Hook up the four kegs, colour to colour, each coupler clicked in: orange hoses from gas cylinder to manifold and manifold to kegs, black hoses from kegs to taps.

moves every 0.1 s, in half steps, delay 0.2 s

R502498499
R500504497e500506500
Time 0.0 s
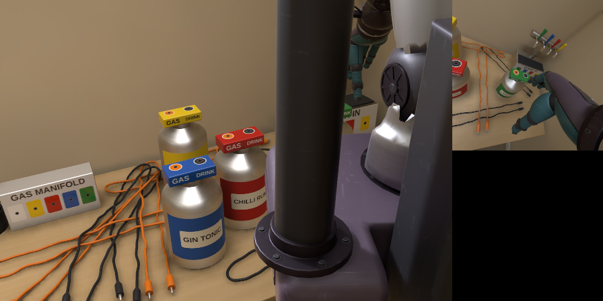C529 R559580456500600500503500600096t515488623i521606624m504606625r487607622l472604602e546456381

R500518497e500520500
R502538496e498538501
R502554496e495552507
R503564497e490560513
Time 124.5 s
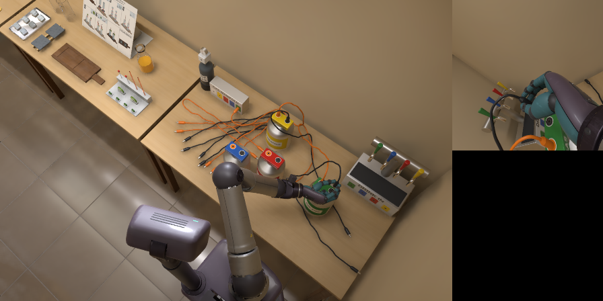C565 R596873383587507549549498413010t514533624i522558626m505558625r489543556l478542551e492797363

R498556500
hold
R500512498502500500500
hold
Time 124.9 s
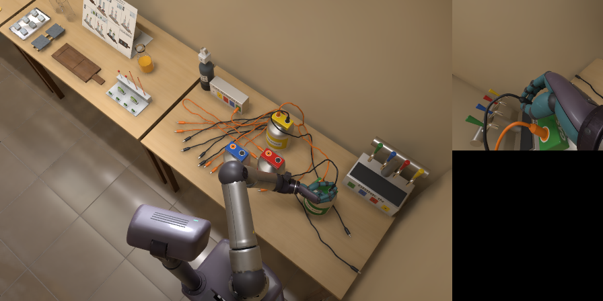C565 R596884384594498535535498406010t514533624i522558626m505558625r489543556l478542551e496814371

R502500498
hold
hold
hold
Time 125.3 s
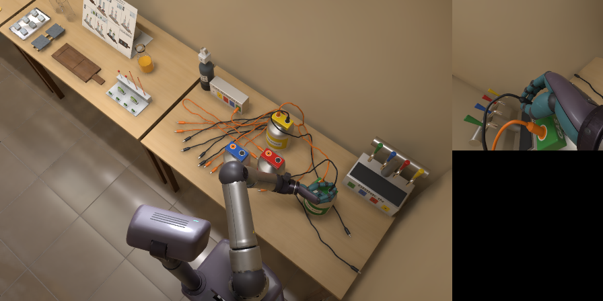C565 R596885384594498535535499406010t514533624i522558626m505558625r489543556l478542551e496815371

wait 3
R502504498
R502508498
R502512498
R502512498
R502514498
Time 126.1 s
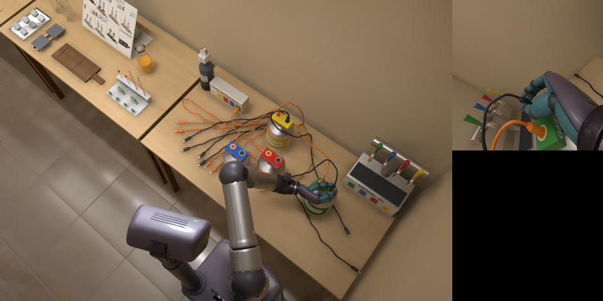C565 R596886384594498535535499406010t514533624i522558626m505558625r489543556l478542551e496816371

R502514498
R501516496
R499514496
R499510496
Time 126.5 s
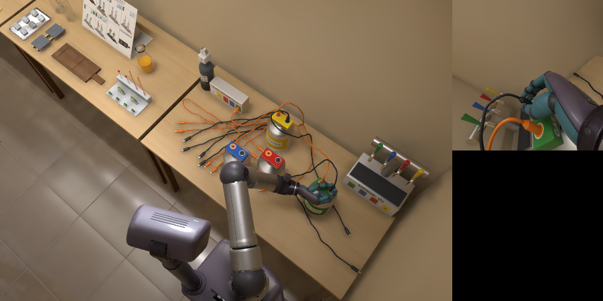C565 R596888384594498535535499406010t514533624i522558626m505558625r489543556l478542551e497818372

hold
hold
R502502498
hold
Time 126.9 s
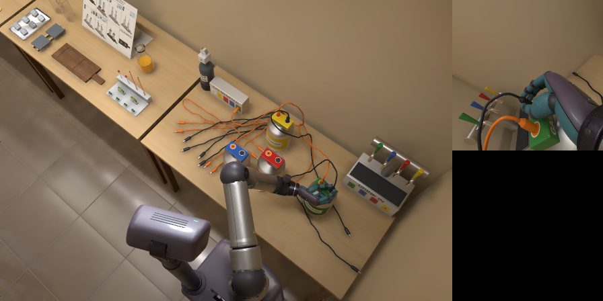C565 R596890384594498535535499406010t514533624i522558626m505558625r489543556l478542551e497819373

hold
R502504498t504531486m500486492
R500508498
R499512496
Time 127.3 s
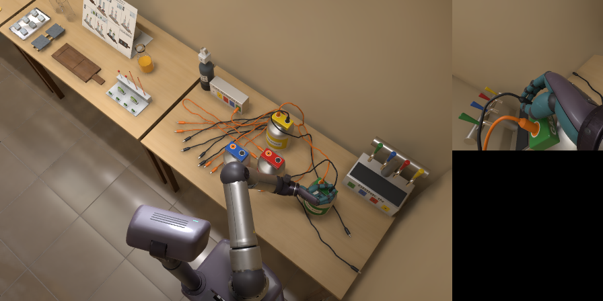C565 R596890384594498535535499406010t514533624i522558626m505558625r489543556l478542551e497820373

R499514496
R499518496
R502520498
R502522498
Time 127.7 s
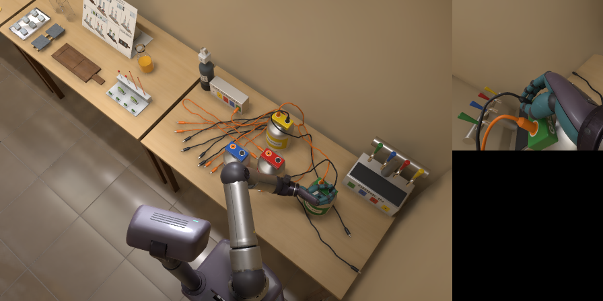C565 R596891384594498535535499406010t515533624i522558626m505558625r489543556l478542551e498821373

R502522498
R500522498
R500522498
hold
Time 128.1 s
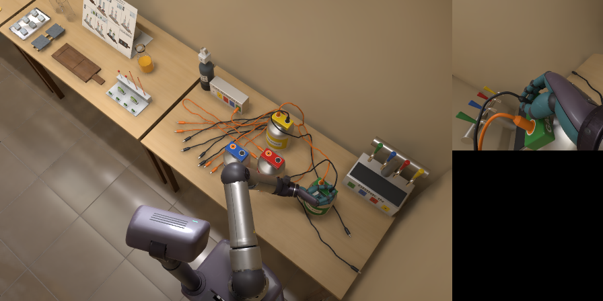C565 R596892384594497535535498406010t517534624i522559626m505558625r489543556l478542551e498823373

hold
hold
R500512498t500521493i499489496m500491496
R500506498t500505499i500497499m500498499
R502500498t500498500i500501500m500501500
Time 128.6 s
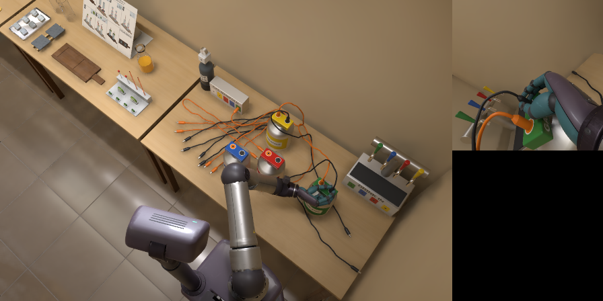C565 R596893384594497535535498406009t519534624i523559626m505558625r489543556l478542551e498824374

R502492498t499496500i499503500m499503500
R501488496t498495500i500507500m499506500r500499501l500500501
R497482495t497495499i500507499m500507500r500498504l501498503
R475478487t497498500i501504500m500507500r500499503l501497504
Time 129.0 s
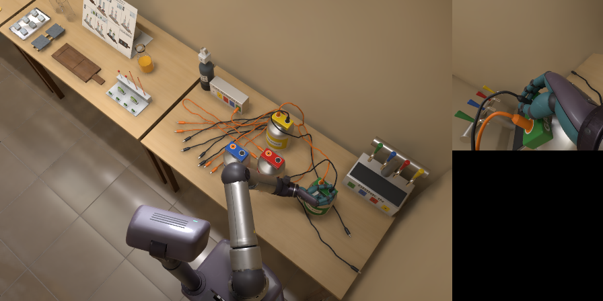C565 R596893384594498535535498406014t520531625i523560626m506560625r489543556l478542551e498823373

R449474478t497500500i501500500m501502500r500498506l501498506
R428460470r500500504
R422444467m501498500r500500504
R432438469m500499500r500500502l500500502
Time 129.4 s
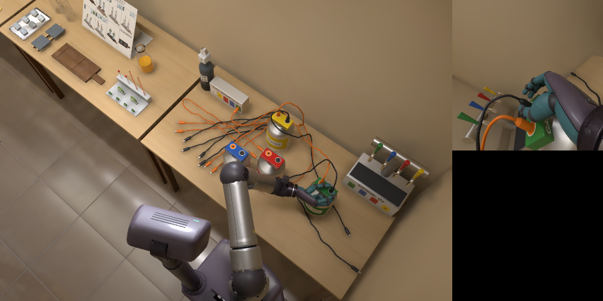C565 R593890383594498535535499406024t516527624i524566626m506567625r490541560l478539555e496819372

R448446476r500500502e459448470
R468466484r500500502e474470481
R484482491r500500502
hold
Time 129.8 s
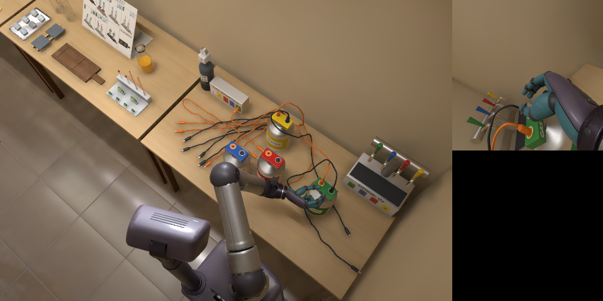C565 R582882378593498536536499407022t515528625i524565626m506565625r490541564l478539559e488808367

Rr500499501
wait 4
R501500496
hold
hold
Rt500499500i500502500m500499500
Rt500491502i499512502m499493496
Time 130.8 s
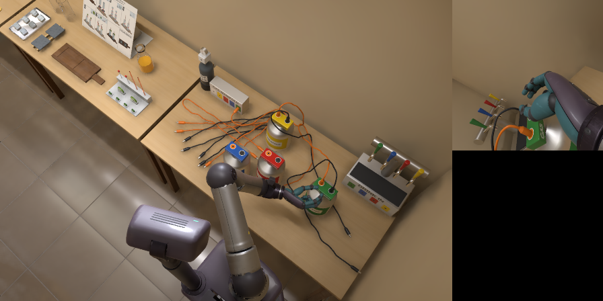C565 R580879377594498535535499406022t515528625i524565626m506565625r490540566l478539559e487806366

Rt499477502i497526502m499479476
Rt499466499i494533499m500478459
Rt500469497i495528496m501487461
Ri494516496m501499474
Rm501501488
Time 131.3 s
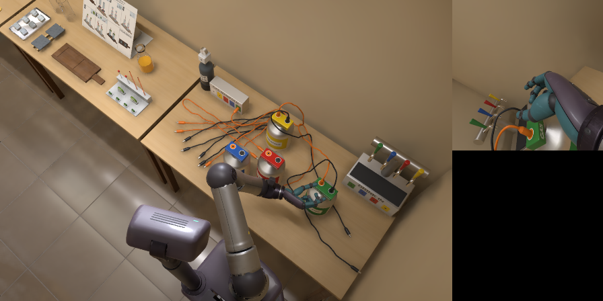C565 R580880377594498535535499406052t514502626i520595627m505543593r490540566l478539559e487806366

Rt500497499
hold
R503486495500500502500t500515501i500489502m500500499
R509464494503502505500t500516501
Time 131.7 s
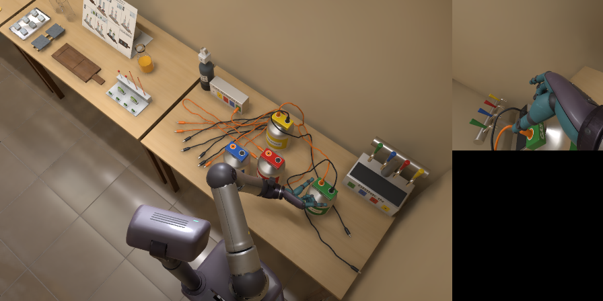C565 R580880377594498535535499406071t515489623i515606624m506543575r490540566l478539559e487806366

R520432490502502512500t500514501i500486501
R535404483500502518500t500511500i500489500
R553384471495498524500t500513500i500490500
R567374458487494527500t500513500i500489500
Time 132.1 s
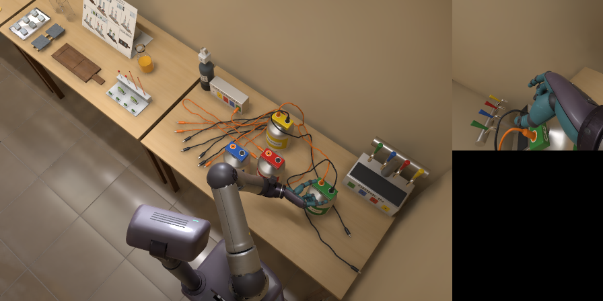C565 R581873377594501535535501406049t515504624i515591626m506543575r490540566l478539559e489796361

R578374443479488525500t500511500i500489500e546366384
R584380434468482521500t500509500i500489500e542382377
R585392427457478517500t500508500i500488500e539402380
R582404424447474511500t500509500i500489500e536420386
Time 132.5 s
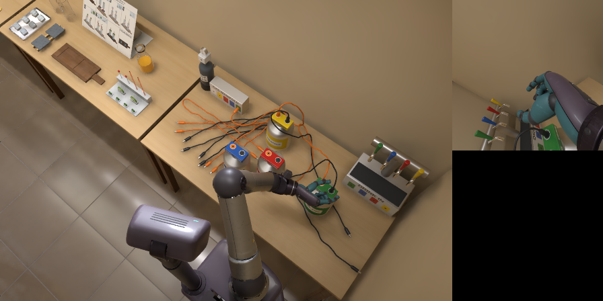C565 R590856372592515536537500407030t515517625i515580626m506543575r490540566l478539559e495779349

R576420423440474506500t500503500i499494500
R566438425433472502500t500504500i499496500
R559454431428474498500t500503499i500495499
R552470436425474495500t501509498i502489497m500500497r500500498l501500499
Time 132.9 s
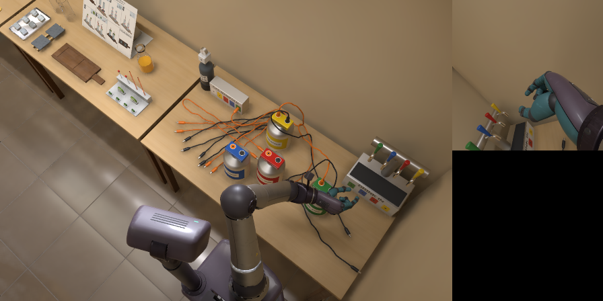C565 R604841361585533542550479416014t515526625i515567626m507543574r490540566l478539559e501764330

R547484441423476495500t500501500i500500499m499500500r501500500l501500501
R544498448422478496500
R541512451420480496500m500500502r500500501l500500501
R541524453420480496500
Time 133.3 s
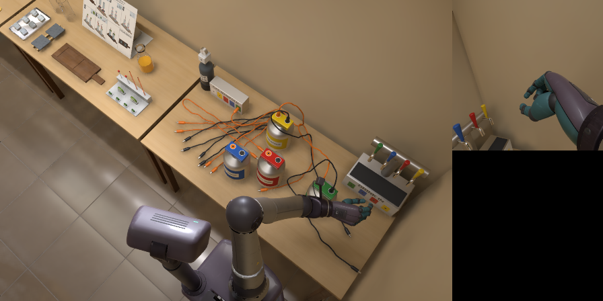C565 R613835350579549536560448439005t516532623i516559624m506543573r490540565l479539559e504760321

R540538455420480498500i500501501
R540552457421480502500
R538566457421482504500
R538578457422482506500
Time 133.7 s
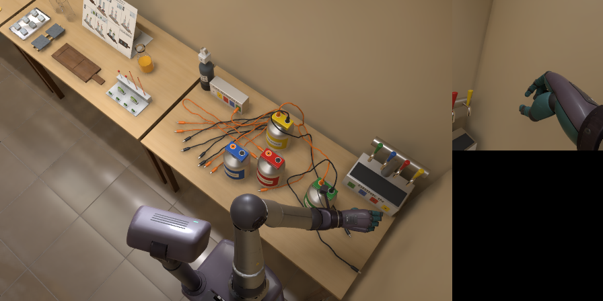C565 R619839342577561520564427475011t515528625i515565625m506544575r490540566l479539560e508761324

R536592458422480510500
R536604456425478513500
R532618455430478516500e580574580
R528628456434478518500
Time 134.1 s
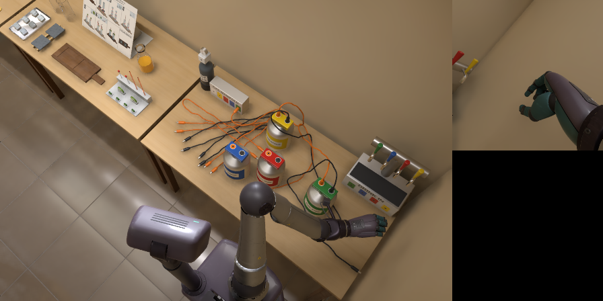C565 R625851335573568499567428516011t515528625i515565626m506543575r490540566l479539560e515768336

R523638454441478520500
R517644456445478521500
R511650455451478522500
R504656458458478523500
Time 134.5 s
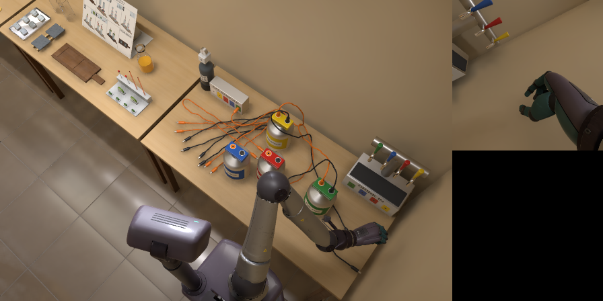C565 R630871328568571480569447549011t515528625i515565626m506543575r490540566l479539560e528780348

R496658460464480524500
R488660462468482525500
R481662465472484524500e566624525
R475664468479486525500e557628521
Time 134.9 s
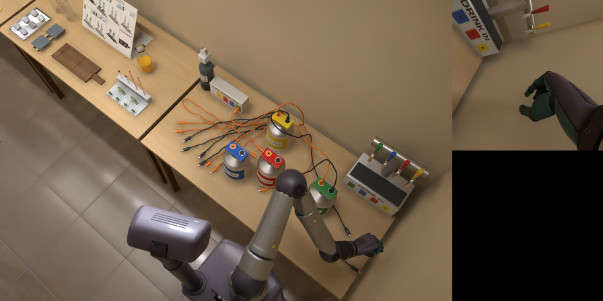C565 R631899320561573469567473569011t515528625i515565626m506543575r490540566l479539560e547802357

R474656473482488522500e548626515
R474640475488490519500
R478616482493492514500
R483588487496496509500
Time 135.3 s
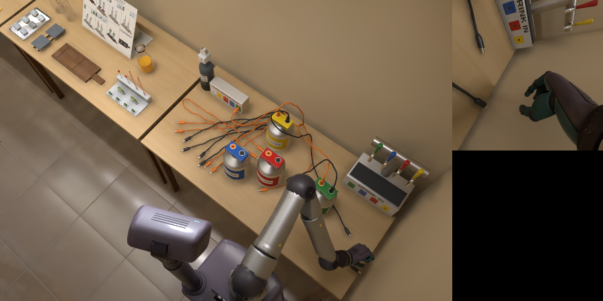C565 R628923315555576464564490576011t515528625i515565626m506543575r490540566l479539560e554818359

R490560492
R495532495
hold
hold
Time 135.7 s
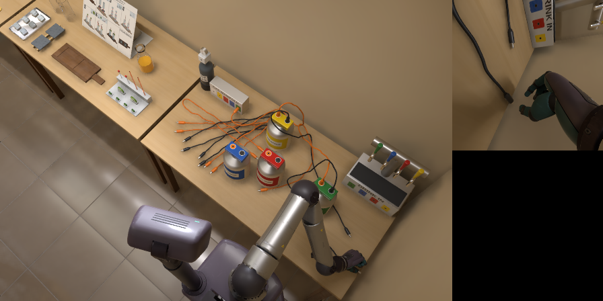C565 R625940313551578463562497579011t515528625i515565626m506543575r490540566l479539560e558833359

hold
hold
hold
R498498500
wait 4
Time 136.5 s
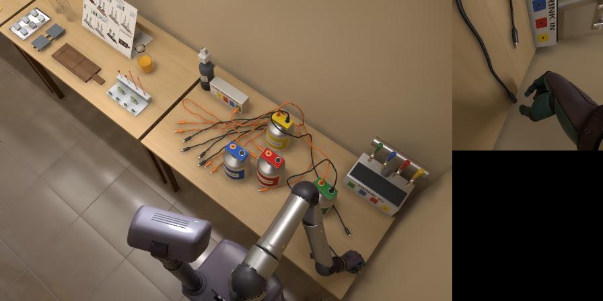C565 R625941313551578463562497579011t515528625i515565626m506543575r490540566l479539560e558833359

R502506500
R504514499
R504522497500498500500
R504528497
R502530498
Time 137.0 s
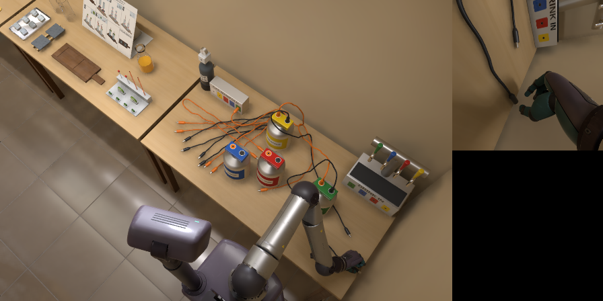C565 R625943313551578463562497579011t515528625i515565626m506543575r490540566l479539560e559834359

R502530500
R500528498
R500524498
R500520498
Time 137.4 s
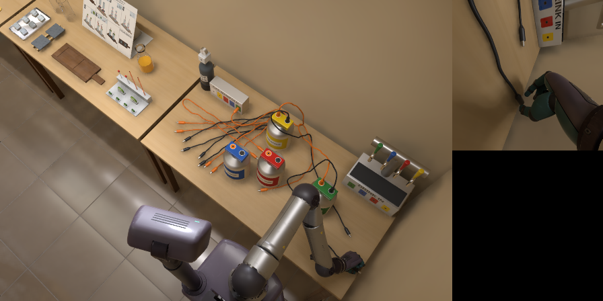C565 R626947313551578463561497579011t515528625i515565626m506543575r490540566l479539560e560838359

R500514498
hold
hold
R500504498t502500500
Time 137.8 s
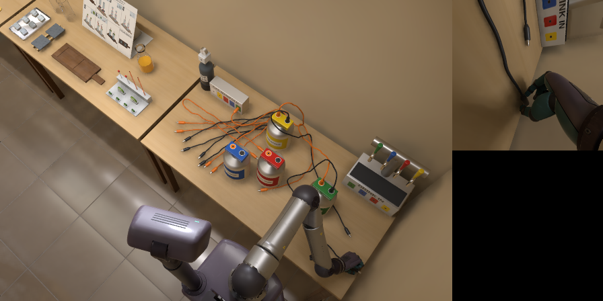C565 R626950313551578463561497579011t514528624i515565626m506543575r490540566l479539560e560841358

hold
Rt503500500
hold
Rt502505500i500494500
R500500498
Ri501494500
Rt501505500i501492499
Rt501505500i501492499
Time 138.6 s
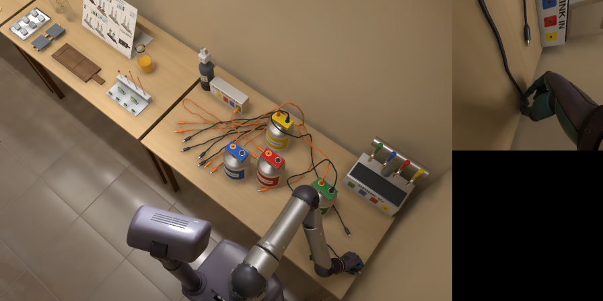C565 R626950313552577463561497579008t513530624i515564626m506543575r490540566l479539560e560841358

Rt501501500i500496499
Rt502511496i502486495m500500498r500500499l500500499
Rt503522491i504476489m500500497r500500497l501500497
Rt505530487i506470485
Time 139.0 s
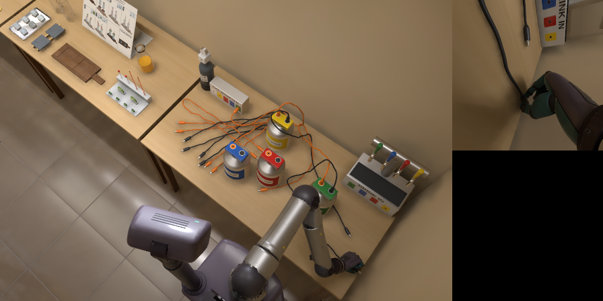C565 R626950313552578463561497579004t514533625i515560627m506543575r490540566l479539560e560841358

Rm500500497r500500497
Rm500500497r500500497l501500497
R499504496t508528488m500500497
Ri505472487m500500497r500500497
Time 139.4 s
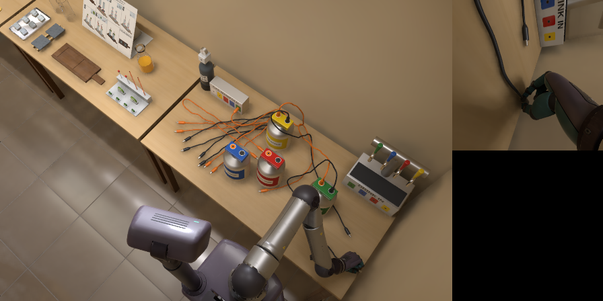C565 R626950313552577464561496579001t512535624i518558626m506544572r490540563l479539557e560841358

Rm500500497r500500497l500500498
R502496498
R500476500t508529487m500500497r500501497l500501498
R499448506
